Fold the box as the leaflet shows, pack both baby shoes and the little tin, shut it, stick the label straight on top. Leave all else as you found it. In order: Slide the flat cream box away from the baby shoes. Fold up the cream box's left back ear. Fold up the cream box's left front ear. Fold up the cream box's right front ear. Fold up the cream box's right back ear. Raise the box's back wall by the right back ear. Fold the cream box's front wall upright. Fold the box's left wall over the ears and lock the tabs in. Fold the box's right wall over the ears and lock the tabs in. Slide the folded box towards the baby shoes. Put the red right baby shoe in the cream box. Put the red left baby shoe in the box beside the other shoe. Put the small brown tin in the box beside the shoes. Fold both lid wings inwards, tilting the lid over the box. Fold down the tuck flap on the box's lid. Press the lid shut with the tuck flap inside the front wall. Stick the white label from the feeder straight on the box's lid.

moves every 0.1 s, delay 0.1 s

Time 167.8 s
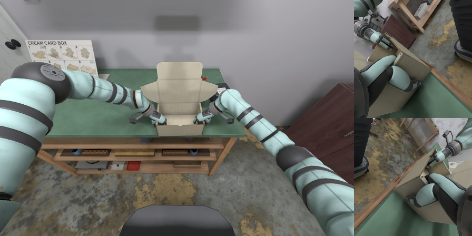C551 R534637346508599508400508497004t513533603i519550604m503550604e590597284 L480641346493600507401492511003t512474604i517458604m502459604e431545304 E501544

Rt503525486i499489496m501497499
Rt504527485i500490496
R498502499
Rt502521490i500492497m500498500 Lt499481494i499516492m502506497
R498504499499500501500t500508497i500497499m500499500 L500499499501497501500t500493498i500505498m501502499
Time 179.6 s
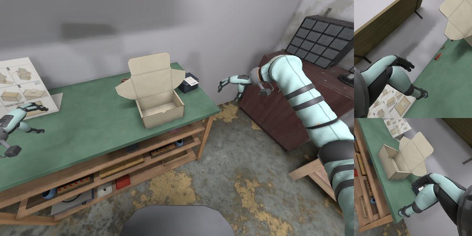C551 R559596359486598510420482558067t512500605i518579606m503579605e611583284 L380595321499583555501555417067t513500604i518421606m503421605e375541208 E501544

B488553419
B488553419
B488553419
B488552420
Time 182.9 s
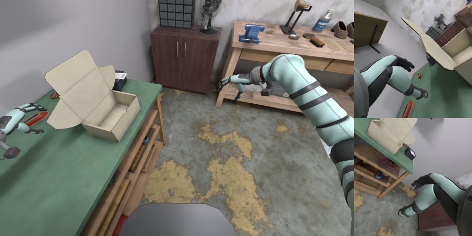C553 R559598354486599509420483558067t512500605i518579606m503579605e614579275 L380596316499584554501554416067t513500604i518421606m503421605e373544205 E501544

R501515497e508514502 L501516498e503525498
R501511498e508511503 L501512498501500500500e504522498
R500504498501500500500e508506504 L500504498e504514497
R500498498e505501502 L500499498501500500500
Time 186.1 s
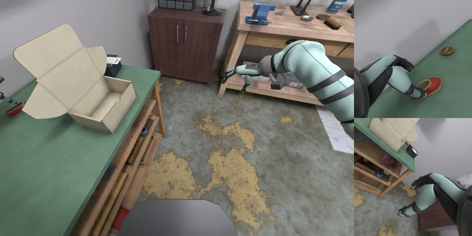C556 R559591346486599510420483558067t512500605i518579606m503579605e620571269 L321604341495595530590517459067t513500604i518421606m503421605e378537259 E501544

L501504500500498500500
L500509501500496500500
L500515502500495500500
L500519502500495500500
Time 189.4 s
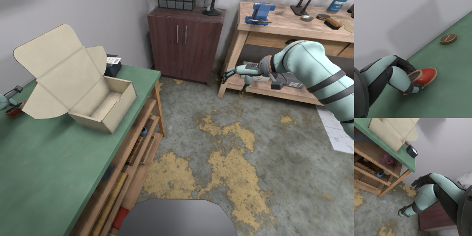C556 R559591346486599510420483558067t512500605i518579606m503579605e620571269 L320618343493595530593517467031t513484604i518442605m504440605e381547266 E501544

hold
hold
hold
hold
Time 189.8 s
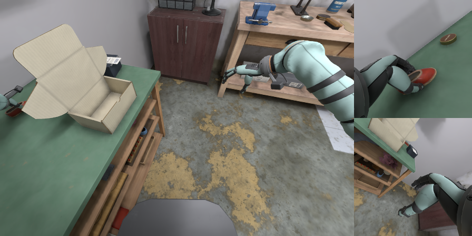C556 R559591346486599510420483558067t512500605i518579606m503579605e620571269 L320618343493595530593517467029t513483604i517442605m503441605e381547266 E501544

L502497498
hold
hold
hold
R503498498502504502500 L502490499
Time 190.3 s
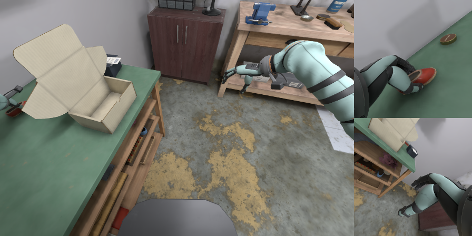C556 R559591346486599510420483558067t512500605i518579606m503579605e620571269 L320618343493595530593517467028t513483604i517443605m503442605e381546266 E501544

R506498496504508503500 L502481499
R509498494506512504500 L502469498
R511498494508514505500 L503461499
R511498494508515505500 L509456503501504502500
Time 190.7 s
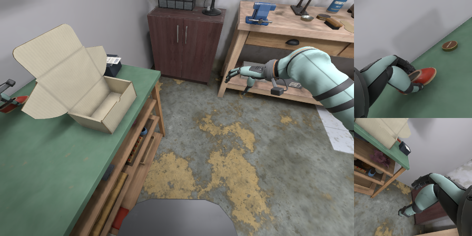C556 R561591345484597519430475567067t512500605i518579606m503579605e623572263 L321609343493595530593517467028t513483604i517443605m503442605e380542263 E501544

R511499494508515505500 L515454508503508504500
R510499494508515505500 L520459513504512506500
R510498494508515505500 L525465515505514508500t499490498
R509498494508515505500 L527470513506515508500
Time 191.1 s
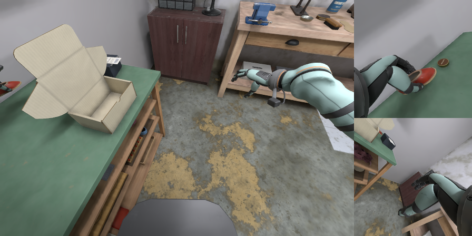C556 R566591344483592535449461577067t512500605i518579606m503579605e628575254 L327591348490593535586526455028t513483604i517443605m503442605e378533257 E501544

R509498494508515505500 L527473509506515507500
R510498495508515505500 L527476502505515507500
R510499495508515505500 L528478495505515508500
R508499495507513504500 L529481488506515508500
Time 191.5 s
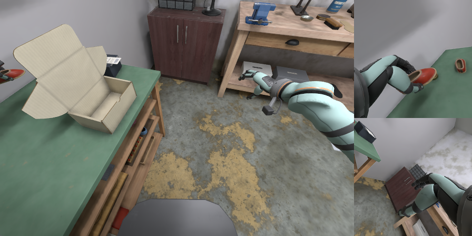C556 R570590342485586549471449581067t512500605i518579606m503579605e628583246 L339580351488589545570540440028t512483604i517443605m503442605e375530249 E501544

R506498496505510503500 L530484482506515507500
R504498497503506501500 L531488478505515507500
L531491476505515508500
R501500499500500500500 L531493475505515508500
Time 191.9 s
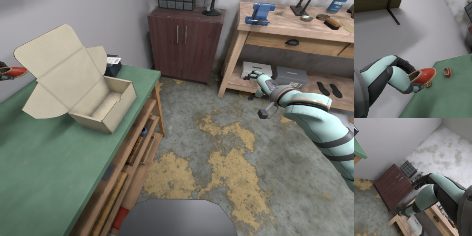C556 R572590341489582556484442580067t512500605i518579606m503579605e624592243 L353573344489583555549553431028t512483604i517443605m503442605e373529234 E501544

L531495476505516507500
L531497477505516507500
L531500477504515507500
L531501478504515507500e499514475
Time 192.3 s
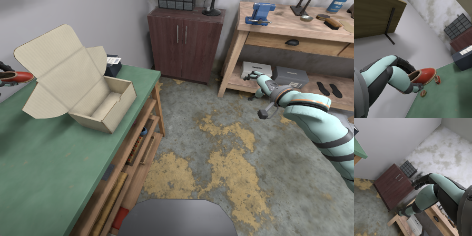C556 R572590341488582556484443580067t512500605i518579606m503579605e624592243 L366571334492577564525563427028t512483604i517443605m503442605e372529221 E501544

L529502479505515507500e499519475
R500498499 L524502483504512505500
L517502488502509504500
L510500494
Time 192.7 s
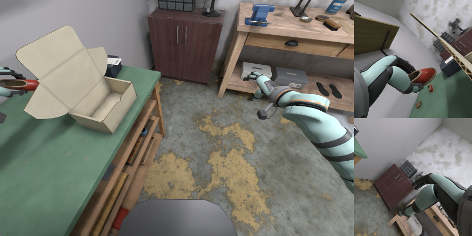C556 R572591342488582556483443580067t512500605i518579606m503579605e624593243 L378573327497572570504570428028t512483604i517443605m503442605e372536211 E501544

hold
hold
hold
Lt501490498
hold
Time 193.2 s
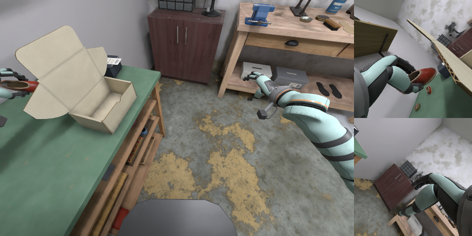C556 R572591342488582556483443580067t512500605i518579606m503579605e624593243 L380573326499572570502570428028t512483604i517443605m503442605e372538209 E501544

L499499499
hold
hold
L500498498
hold
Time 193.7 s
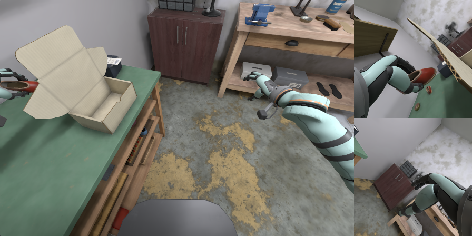C556 R572591342488582556483443580067t512500605i518579606m503579605e624593243 L379573326499572570502570428028t513483604i517443605m503442605e372538209 E501544

hold
B501499502
B503496507
B506492515
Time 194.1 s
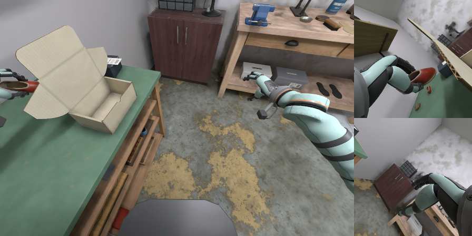C556 R572590342489582556483443580067t512500605i518579606m503579605e624593243 L379573326499572570502570428028t513483604i517443605m503442605e372538209 E501544

B509489523
B512485530
B515481538
B518478545
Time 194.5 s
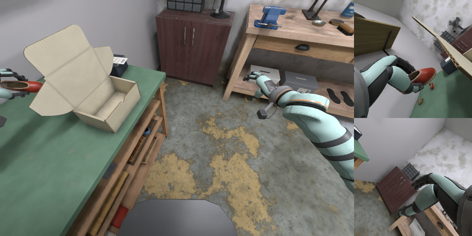C556 R572590342489582556483443580067t512500605i518579606m503579605e624593243 L379573327499572570502570428028t513483604i517443605m503442605e373538210 E501544

B521475551
B524472557
B526469563
B528467568
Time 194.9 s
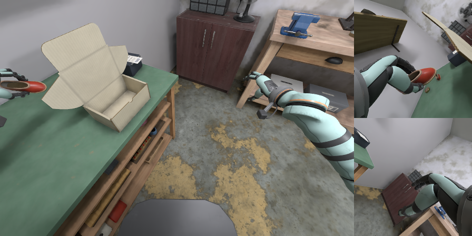C556 R572590342489582556483443580067t512500605i518579606m503579605e624593244 L379573327499572570502570428028t513483604i517443605m503442605e372538210 E501544

B530465571
B532463575
B533462578
B534462580
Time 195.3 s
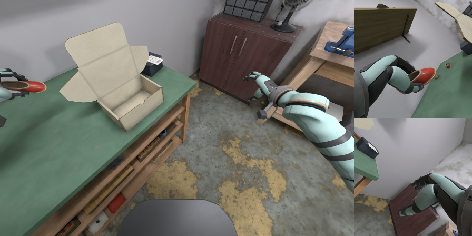C556 R572591342488582556483443580067t512500605i518579606m503579605e624593244 L379573327499572570502570428028t513483604i517443605m503442605e372538210 E501544

B535462580
B535461581
B534461581
B533462579
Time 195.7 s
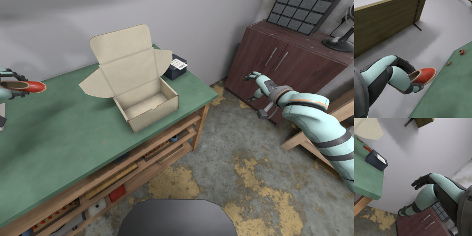C556 R572591342488582556483443580067t512500605i518579606m503579605e624593243 L379573327499572570502570428028t513483604i517443605m503442605e372538209 E501544

B533463577
B532464575
B530465572
B528467567
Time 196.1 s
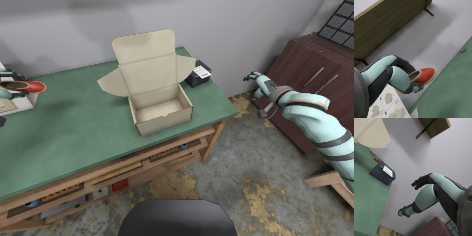C556 R572591342488582556484443580067t512500605i518579606m503579605e623593243 L379573326499572570502570428028t513483604i517443605m503442605e372538209 E501544

B526470562
B524472557
B521475551
B518478544
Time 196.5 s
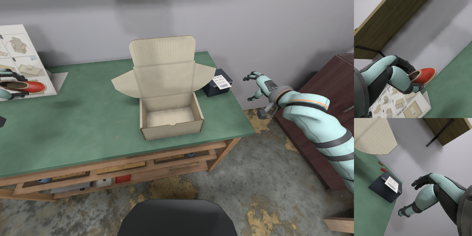C556 R572591342488582556484443580067t512500605i518579606m503579605e623593243 L379573326499572570502570428028t513483604i517443605m503442605e372538209 E501544

B515482537
B512485530
B509489523
Li501505499m500504498 B506492515
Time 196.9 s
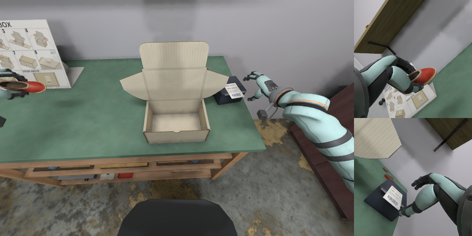C556 R572591341488582556484443580067t512500605i518579606m503579605e623593242 L379573326499572570502570428028t513483604i517443605m503442605e372538208 E501544

B503496507
hold
hold
hold
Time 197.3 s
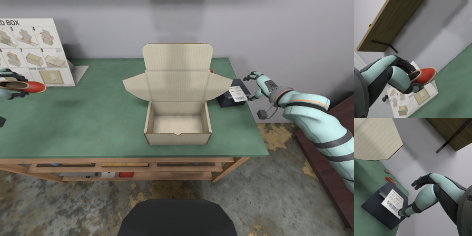C556 R572591341488582556484443580067t512500605i518579606m503579605e624593243 L379573326499572570502570428028t513483604i518443605m503442604e372538208 E501544

hold
hold
L506499498499504501500
L512500496497509503500
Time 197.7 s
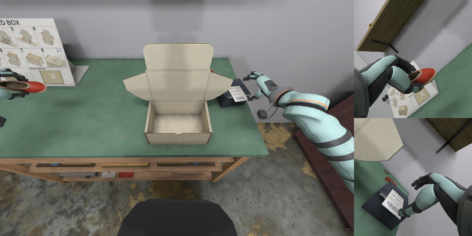C556 R572591342488582556483443580067t512500605i518579606m503579605e624593243 L379573326499572570502570428028t513483604i518443605m503442604e372538209 E501544

L517501494496513504500
L520502494495516505500
L523502495495518505500
L525502495495517505500
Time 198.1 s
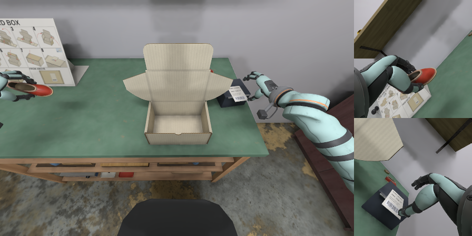C556 R572591342488582556483443580067t512500605i518579606m503579605e624593243 L386575325507576565484565426028t513483604i518443605m503442604e372540208 E501544

L528502494495517505500
L531502494494517505500
L535501494494517505500
L540501494495517505500
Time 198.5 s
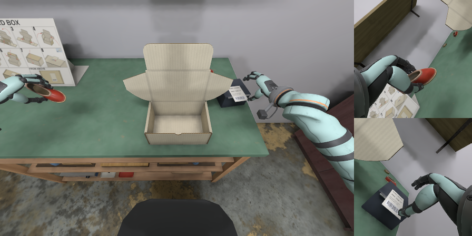C556 R572591342488582556483443580067t512500605i518579606m503579605e624593243 L399577322516582555460557428028t513483604i518443605m503442604e372541211 E501544

L545502495495517505500
L549502495495517505500e500478528
L552502494495517504500
L554502494495517504500
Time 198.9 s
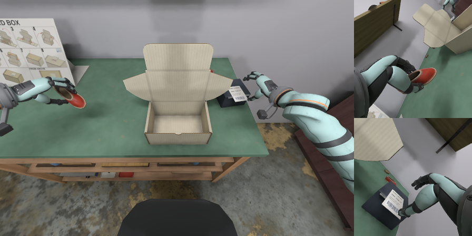C556 R572591342489582556483443580067t512500605i518579606m503579605e624593243 L418579320522587544438547437028t513483604i518443605m503442604e371534220 E501544

L554502494495516505500
L553501495495515504500
L553501495495515504500
L553501494496514504500
